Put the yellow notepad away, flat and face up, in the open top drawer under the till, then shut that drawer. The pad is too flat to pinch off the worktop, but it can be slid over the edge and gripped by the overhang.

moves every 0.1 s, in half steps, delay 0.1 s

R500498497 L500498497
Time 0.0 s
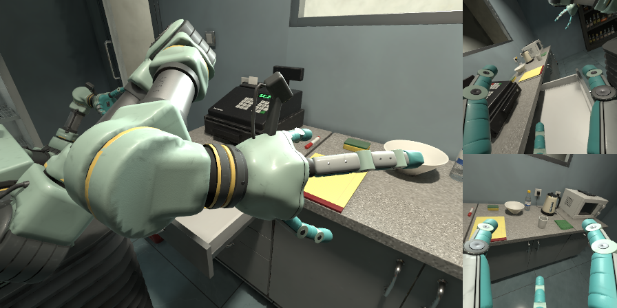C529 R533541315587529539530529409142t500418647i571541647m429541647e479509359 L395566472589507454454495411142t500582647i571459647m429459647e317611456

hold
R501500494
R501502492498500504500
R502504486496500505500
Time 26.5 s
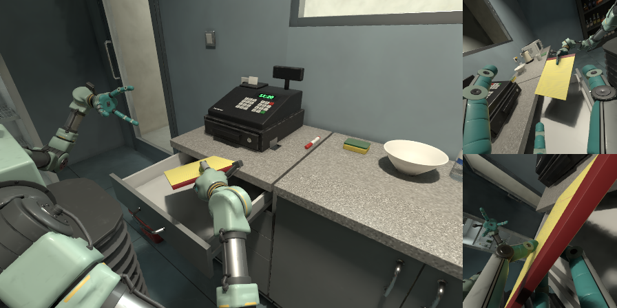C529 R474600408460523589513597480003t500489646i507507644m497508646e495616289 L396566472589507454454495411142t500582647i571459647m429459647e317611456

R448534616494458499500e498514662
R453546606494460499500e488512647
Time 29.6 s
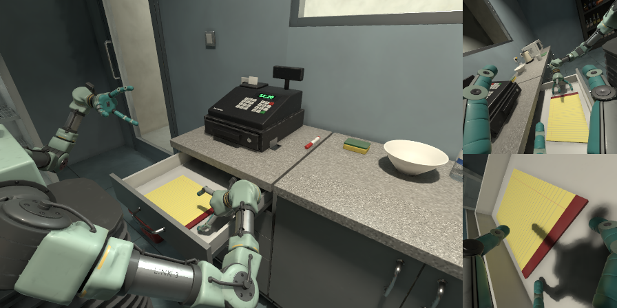C529 R475649422444566550550575456138t500437647i575541640m427539639e497617324 L395566472589507454454495411142t500582647i571459647m429459647e317611456

Ri484492505m517493507
Rm511495504
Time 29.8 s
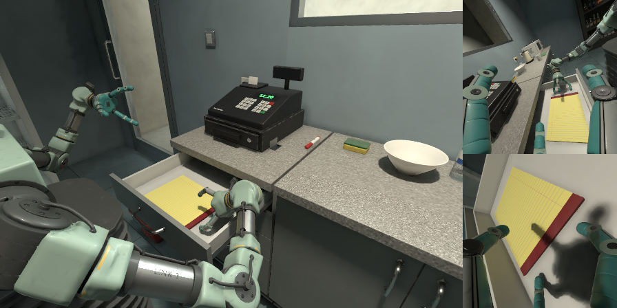C529 R476649421444567549551574456120t500437646i560534645m438535644e497617323 L395566472589507454454495411142t500582647i571459647m429459647e317611456

hold
R499498498
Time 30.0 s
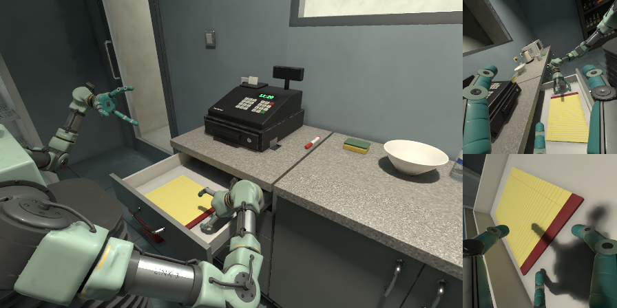C529 R476649421444567549551574456112t500437646i556532646m444532646e497617323 L395566472589507454454495411142t500582647i571459647m429459647e317611456

hold
hold
R500474500 L472528478502490506500
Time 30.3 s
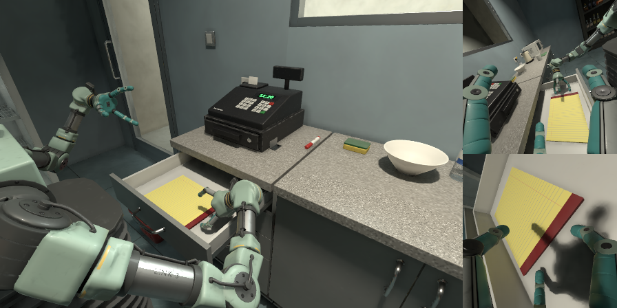C529 R476649421444567549551574456110t500437646i555532647m445531646e497617323 L395566472589507454454495411142t500582647i571459647m429459647e317611456

R503450500 L445560458501480512500
R504428502 L423588442502474516500e408568406
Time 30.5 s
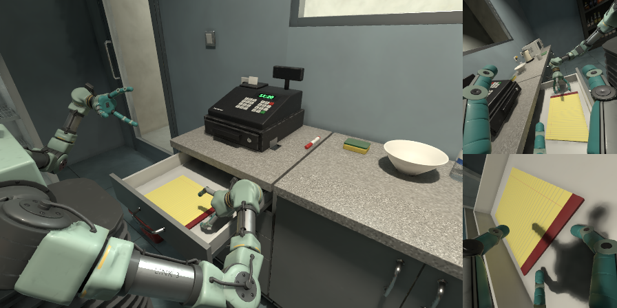C529 R476647421444567549550574456110t500437646i555532647m445531647e497616323 L394569471590508457457495410142t500582647i571459647m429459647e316612455

R503424500 L421592439502472516500e415568396
R504426502 L425596441500472517500e424564387
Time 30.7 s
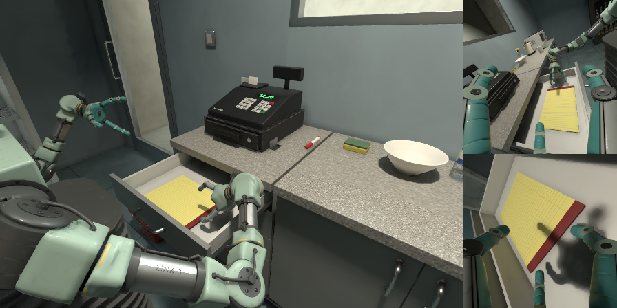C529 R476641422444567549551574456110t500437646i555532647m445531647e499613323 L387577466593513465465493406142t500582647i571459647m429459647e307618447

R508428501 L431600442501470519500e428558380
R511430502 L436604442500470520500e436554371
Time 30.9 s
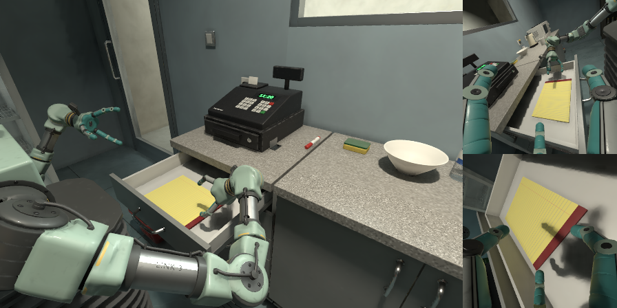C529 R477635422444567549551574456110t500437646i555532647m445531647e501610324 L380586461595518473474491404142t500582647i571459647m429459647e300624437

R513428501 L442606443501470519500e446548364
R514430499 L446608445501470519500e454540358
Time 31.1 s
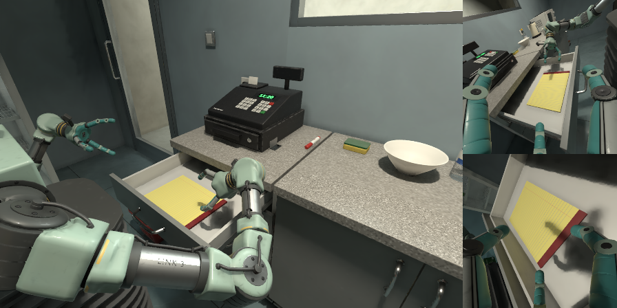C529 R478629422444567549551574456110t500437646i555532647m445531647e503607325 L375596456596523483485490402142t500582647i571459647m429459647e294629425

R518430497 L451610446502470520500e464534351
R522432496 L457614447501468522500e474528348
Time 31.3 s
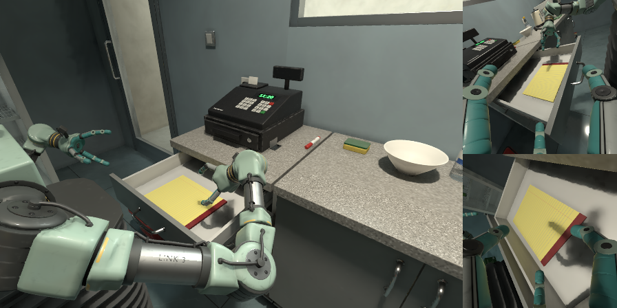C529 R479622422444567549551574456110t500437646i555532647m445531647e505603326 L370606452596528492494490401142t500582647i571459647m429459647e290633412

R525432497 L464616450501468522500e486522345
R528432497 L470620452501468522500e499518345
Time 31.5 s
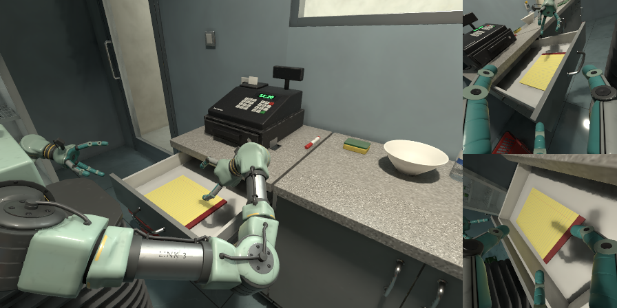C529 R481617422444567549551574456110t500437646i555532647m445531647e506599326 L366616448594534501505490401142t500582647i571459647m429459647e288636399

R528432497 L476620456502468520500e514512349
R529434496 L482622458502468520500e528510354
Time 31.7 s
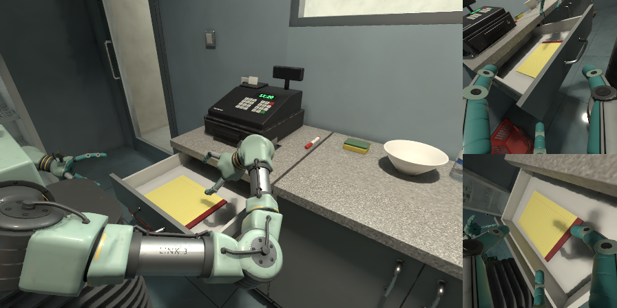C529 R484611422444567549551574456110t500437646i555532647m445531647e508596327 L363627444591540511515491402142t500582647i571459647m429459647e287638385

R526438496 L488620459502468520500
R518456497 L495620462502470520500e528490378
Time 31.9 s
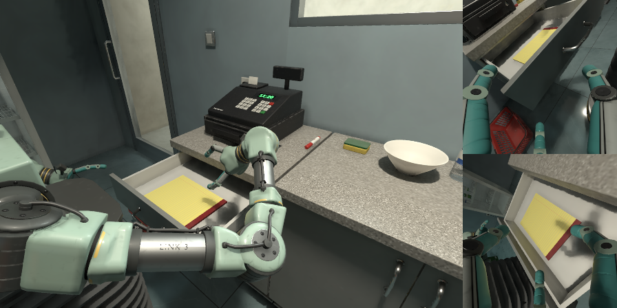C529 R486605422444567549551574456110t500437646i555532647m445531647e509592328 L362638441587545520525493404142t500582647i571459647m429459647e289639371

R509476499 L498612467501472519500e513478399
L499576478501480514500e502478437
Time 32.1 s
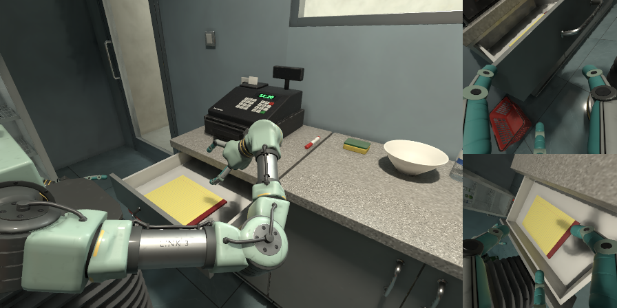C529 R488601422444567549550574456110t500437646i555532647m445531647e510588328 L362649438582550528535496406142t500582647i571459647m429459647e293639359

L499536488e500488473
R497498500
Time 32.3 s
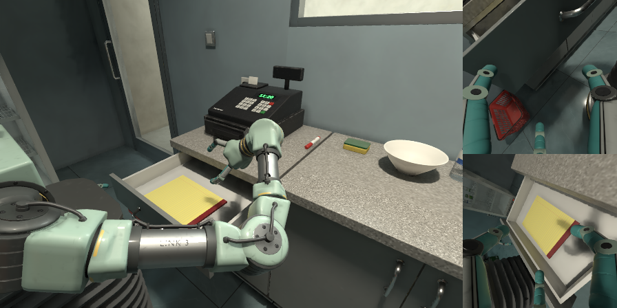C529 R488601422444567549550574456110t500437646i555532647m445531647e510588328 L362656436578553533540498409142t500582647i571459647m429459647e293636352

hold
hold
hold
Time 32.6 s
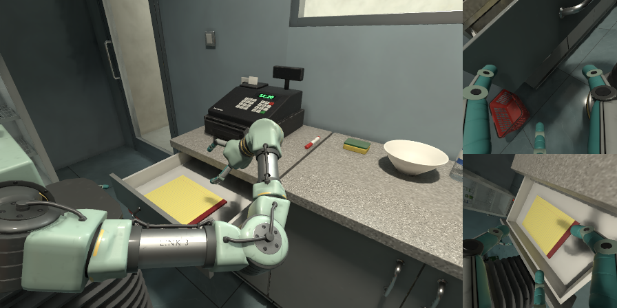C529 R488601422444567549550574456110t500437646i555532647m445531647e510588328 L362656436577554533541498409142t500582647i571459647m429459647e293636351

hold
L497496500
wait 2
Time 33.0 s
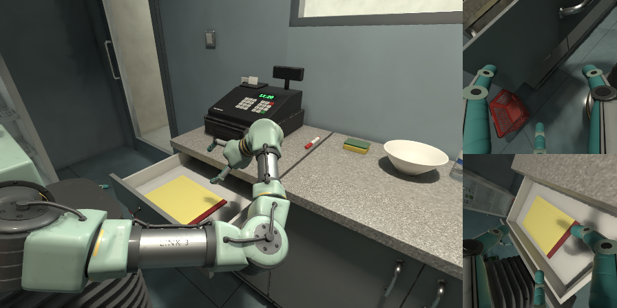C529 R488601422444567549550574456110t500437646i555532647m445531647e510588328 L361656436577554533541498409142t500582647i571459647m429459647e293636351

hold
L511498515e493506525
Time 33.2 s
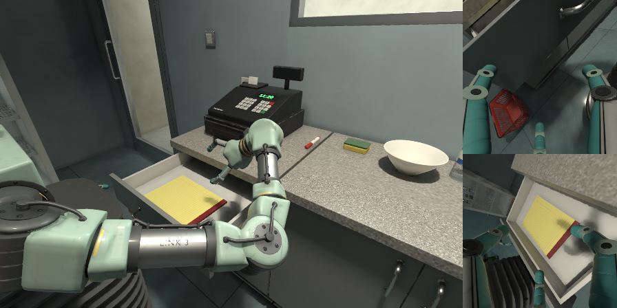C529 R488601422444567549550574456110t500437646i555532647m445531647e510588328 L361656436577554533541498409142t500582647i571459647m429459647e293635351

L526498533500500497500e490514551
L548500556
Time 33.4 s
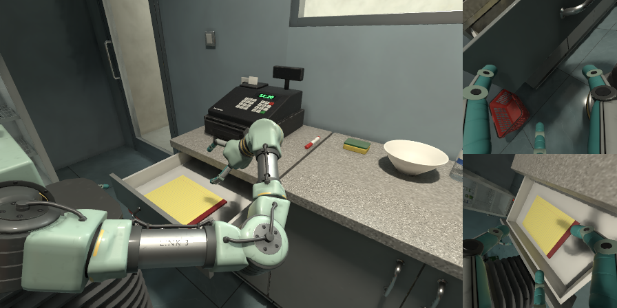C529 R488601422444567549550574456110t500437646i555532647m445531647e510588328 L362656437577554533541498409142t500582647i571459647m429459647e293636352

L562500571
L575498587
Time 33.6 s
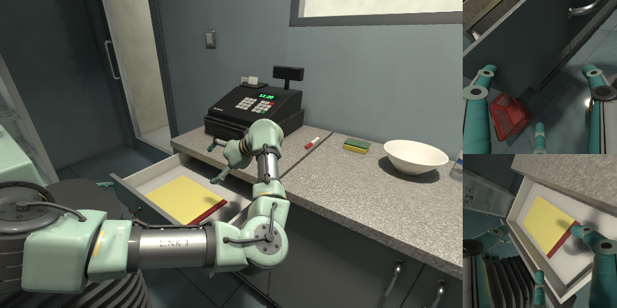C529 R488601422444567549551574456110t500437646i555532647m445531647e510588328 L366656442578553534541497409142t500582647i570460647m429459647e292637358

L586498598500502500500e558550631
L589498603e566544632
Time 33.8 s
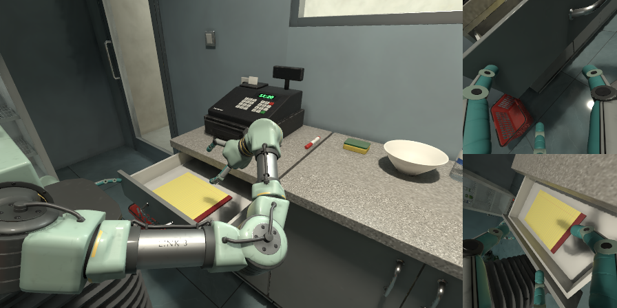C529 R488601422444567549551574456110t500437646i555532647m445531647e510588329 L373656450578552534541498409142t500582647i570460647m429459647e295642366

L589498603499502498500i502498499e574536627
L588498602e575526624
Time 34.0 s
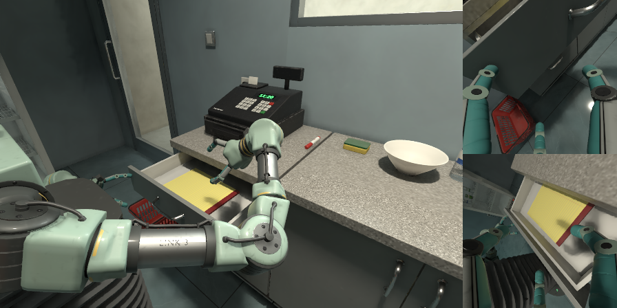C529 R488601422444567549550574456110t500437646i555532647m445531647e510588329 L381656459579552534541498409142t500582647i570460647m429459647e301646377

L587498600i502498499e577518617
L587498600500500500500e568504618
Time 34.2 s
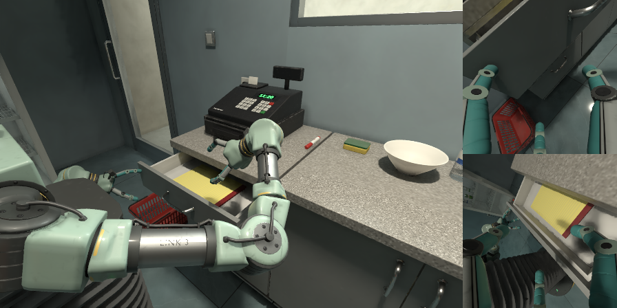C529 R488601422444567549551574456110t500437646i555532647m445531647e510588329 L388656468579551533540497409142t500582647i570460647m429459647e307648388

L587498600e560494617
L587498600502500499500i502497499e565488611
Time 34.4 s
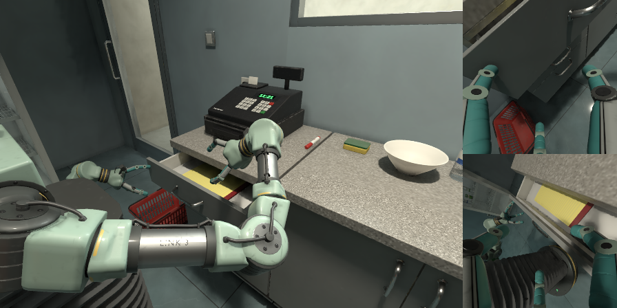C529 R488601422444567549551574456110t500437646i555532647m445531647e510588328 L396656477579551533540497409142t500582647i570460647m429459647e313649398

L586498598i503497499
L584498595e568476601
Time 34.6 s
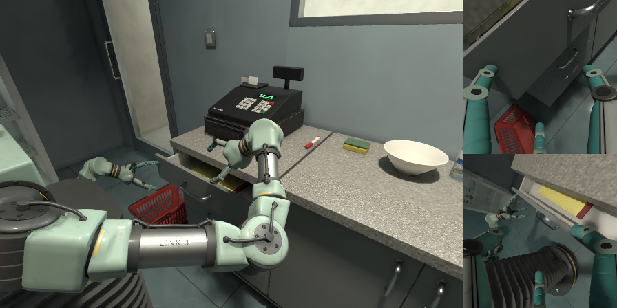C529 R488601422444567549551574456110t500437646i555532647m445531647e510588328 L404656485580550533540497408142t500582647i570460647m429459647e318648408

L578496591500500500500
L567496580
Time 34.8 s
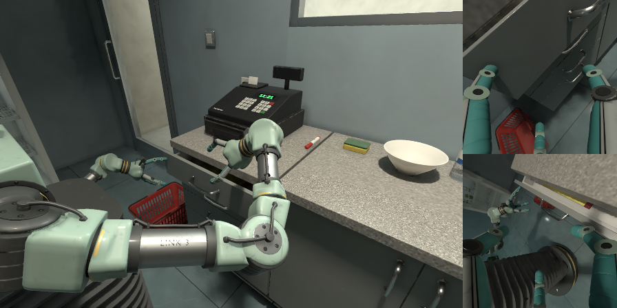C529 R488601422444567549550574456110t500437646i555532647m445531647e510588328 L411657494580550533540497408142t500582647i570459647m429459647e325647416

L555496566500500497500
L541496547i503497498e535474549
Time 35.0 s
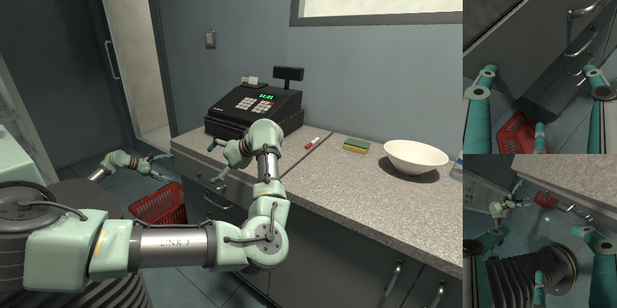C529 R488601422444567549550574456110t500437646i555532647m445531647e510588328 L417657501580550533540497408142t500582647i571459647m429459647e330644424

L528496532e520478538
L515496517
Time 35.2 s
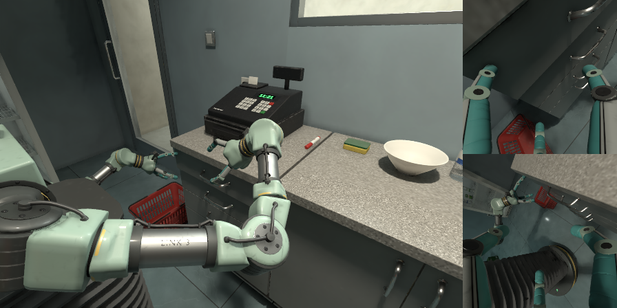C529 R488601422444567549550574456110t500437646i555532647m445531647e510588328 L421656505581549533540497408142t500582647i572458647m429459647e334642428

Li499501500
Li498502501
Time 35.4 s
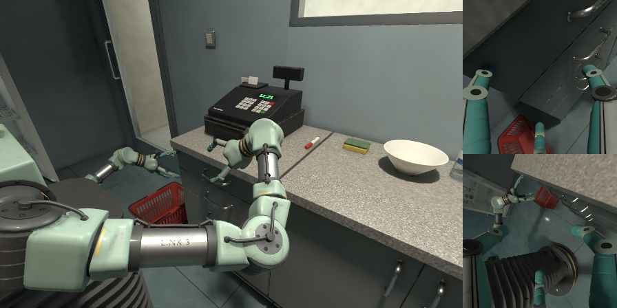C529 R488601422444567549551574456110t500437646i555532647m445531647e510588328 L422656507580549533540497408142t500582647i573457646m429459647e334641431

hold
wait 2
L474498472
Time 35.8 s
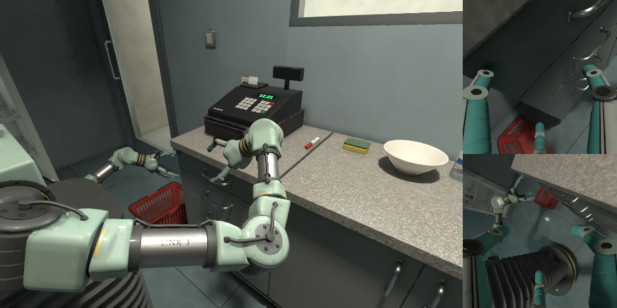C529 R488601422444567549551574456110t500437646i555532647m445531647e510588328 L422656507580549533540497408142t500582647i571459647m429459647e334641431

L452498441
L431498412e423526435
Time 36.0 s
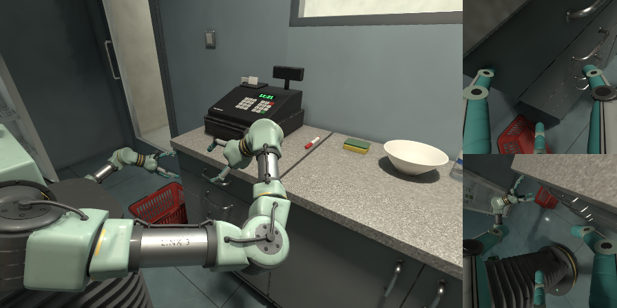C529 R488601422444567549550574456110t500437646i555532647m445531647e510588328 L420657505580549533540497408142t500582647i571459647m429459647e334641430

L430496400e423526425
L431496394e426522418
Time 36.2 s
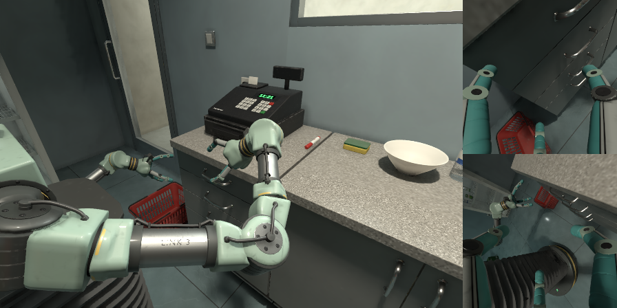C529 R488601422444567549551574456110t500437646i555532647m445531647e510588328 L414656497580549534540497408142t500582647i571459647m429459647e326643425

L437496400500502500500e430514420
L455496431
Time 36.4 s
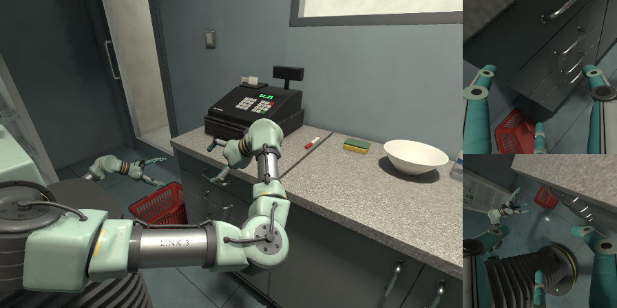C529 R488601422444567549550574456110t500437646i555532647m445531647e510588328 L408656487580549534540497408142t500582647i571459647m429459647e319645417

L477498465
hold
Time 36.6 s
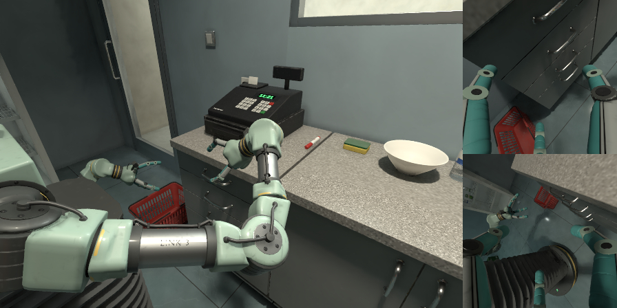C529 R488601422444567549551574456110t500437646i555532647m445531647e510588328 L404656481580549533540497408142t500582647i571459647m429459647e314646411

hold
hold
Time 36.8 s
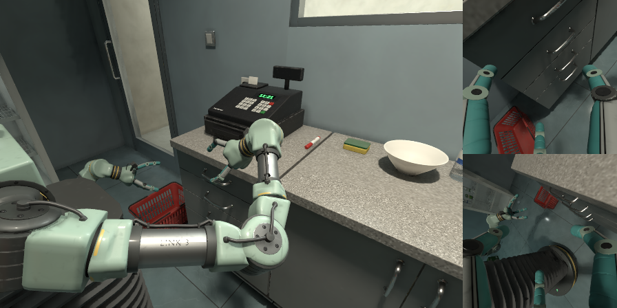C529 R488601422444567549550574456110t500437646i555532647m445531647e510588328 L404656481580549533540497408142t500582647i571459647m429459647e313646410

hold
hold
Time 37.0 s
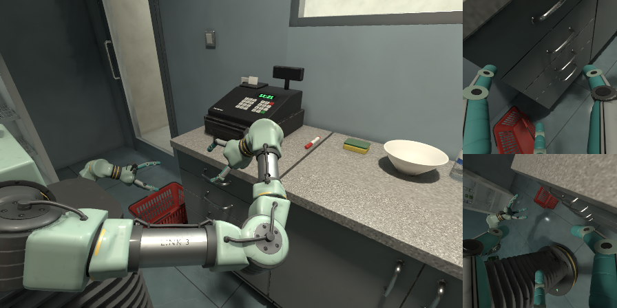C529 R488601422444567549550574456110t500437646i555532647m445531647e510588328 L404656481580549533539497408142t500582647i571459647m429459647e313646410

hold
hold
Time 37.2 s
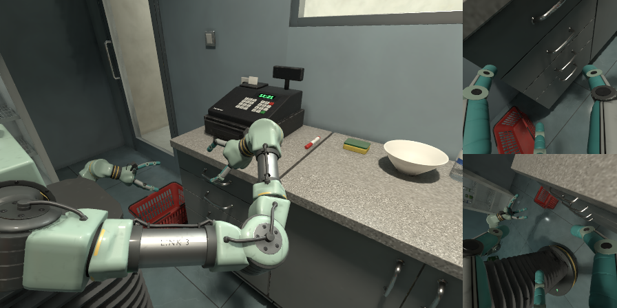C529 R488601422444567549551574456110t500437646i555532647m445531647e510588328 L404656481580549533539497408142t500582647i571459647m429459647e313646410

hold
hold
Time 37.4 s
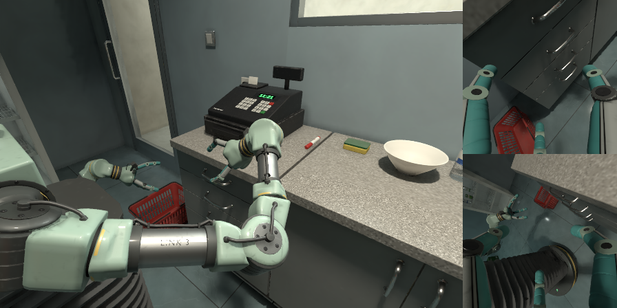C529 R488601422444567549551574456110t500437646i555532647m445531647e510588328 L404656481580549533539497408142t500582647i571459647m429459647e313646410

hold
hold
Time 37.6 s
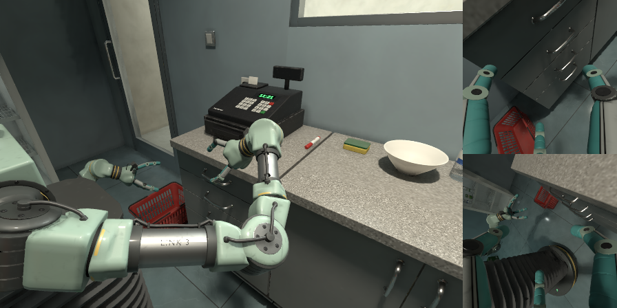C529 R488601422444567549551574456110t500437646i555532647m445531647e510588328 L404656481580549533539497408142t500582647i571459647m429459647e313646410

done
